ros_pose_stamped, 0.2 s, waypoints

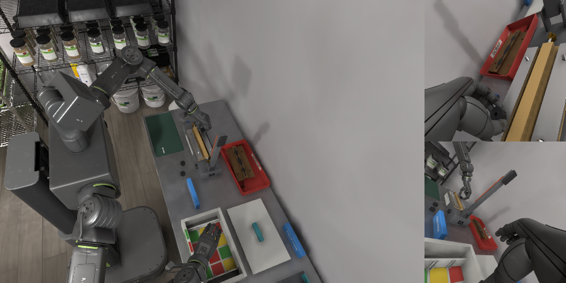R 366 -340 1041, 31 33 -89, 61 65 45, 81, tips 13 -11 103, 18 89 104, 3 89 105, -11 90 102, -24 88 86. L 549 209 935, -1 1 -100, -86 52 1, 16, tips 13 -26 104, 20 -54 105, 4 -55 105, -8 -35 47, -18 -35 43. Base. Camera 233 -575 1978, 26 54 -80, 93 -35 7
right_pose: {position: {x: 0.3655, y: -0.3401, z: 1.0411}, orientation: {x: 0.356, y: 0.905, z: 0.215, w: 0.084}}
right_gripper: {position: 0.0806}
right_thumb: {thumb_x: 0.0130, thumb_y: -0.0107, thumb_z: 0.1032}
right_index: {index_x: 0.0182, index_y: 0.0894, index_z: 0.1041}
right_middle: {middle_x: 0.0031, middle_y: 0.0892, middle_z: 0.1054}
right_ring: {ring_x: -0.0108, ring_y: 0.0903, ring_z: 0.1021}
right_little: {little_x: -0.0236, little_y: 0.0876, little_z: 0.0859}
left_pose: {position: {x: 0.5489, y: 0.2086, z: 0.9347}, orientation: {x: 0.491, y: -0.871, z: -0.007, w: 0.002}}
left_gripper: {position: 0.0160}
left_thumb: {thumb_x: 0.0133, thumb_y: -0.0261, thumb_z: 0.1041}
left_index: {index_x: 0.0196, index_y: -0.0543, index_z: 0.1052}
left_middle: {middle_x: 0.0043, middle_y: -0.0550, middle_z: 0.1052}
left_ring: {ring_x: -0.0080, ring_y: -0.0352, ring_z: 0.0472}
left_little: {little_x: -0.0181, little_y: -0.0350, little_z: 0.0426}
base: {forward: 0.0000, left: 0.0000, turn_left: 0.000}

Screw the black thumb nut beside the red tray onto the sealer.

right_pose: {position: {x: 0.3650, y: -0.3396, z: 1.0415}, orientation: {x: 0.356, y: 0.906, z: 0.215, w: 0.084}}
right_thumb: {thumb_x: 0.0131, thumb_y: -0.0103, thumb_z: 0.1036}
right_index: {index_x: 0.0181, index_y: 0.0894, index_z: 0.1041}
right_middle: {middle_x: 0.0032, middle_y: 0.0894, middle_z: 0.1054}
right_ring: {ring_x: -0.0108, ring_y: 0.0904, ring_z: 0.1021}
right_little: {little_x: -0.0235, little_y: 0.0878, little_z: 0.0860}
left_pose: {position: {x: 0.5506, y: 0.2106, z: 0.9344}, orientation: {x: 0.182, y: -0.983, z: -0.005, w: 0.000}}
left_gripper: {position: 0.0009}
left_thumb: {thumb_x: 0.0132, thumb_y: -0.0452, thumb_z: 0.0970}
left_index: {index_x: 0.0183, index_y: -0.0451, index_z: 0.1027}
left_middle: {middle_x: 0.0044, middle_y: -0.0447, middle_z: 0.1014}
left_ring: {ring_x: -0.0082, ring_y: -0.0344, ring_z: 0.0479}
left_little: {little_x: -0.0176, little_y: -0.0342, little_z: 0.0432}
base: {forward: 0.0004, left: -0.0004, turn_left: 0.001}
